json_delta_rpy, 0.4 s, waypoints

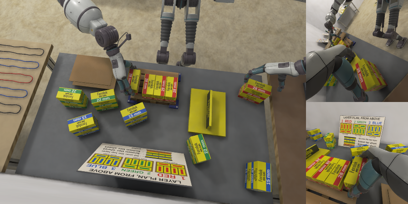R 589 -260 121, 3 50 -87, 100 -7 0, 118, tips 21 -8 152, 30 134 151, 6 127 154. L 583 389 160, 24 -7 -97, 32 95 1, 119, tips 22 23 147, 30 -139 148, 6 -140 149. Camera 1075 -135 1037, -38 -2 -93, -6 100 1

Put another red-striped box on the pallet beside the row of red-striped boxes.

{"right": {"position": {"x": -0.8, "y": 4.1, "z": -5.7}, "rotation": {"roll": 0.4, "pitch": -0.3, "yaw": 0.5}, "grip": 0.87, "thumb": {"thumb_x": -1.1, "thumb_y": 16.2, "thumb_z": 2.0}, "index": {"index_x": -0.8, "index_y": -23.8, "index_z": 6.0}, "middle": {"middle_x": -0.3, "middle_y": -17.9, "middle_z": 1.0}}, "left": {"position": {"x": -1.4, "y": 1.6, "z": -7.1}, "rotation": {"roll": 0.0, "pitch": 0.1, "yaw": 0.0}, "thumb": {"thumb_x": 0.0, "thumb_y": 0.1, "thumb_z": 0.0}, "index": {"index_x": 0.0, "index_y": -0.5, "index_z": -0.3}, "middle": {"middle_x": -0.8, "middle_y": -0.8, "middle_z": -0.2}}}
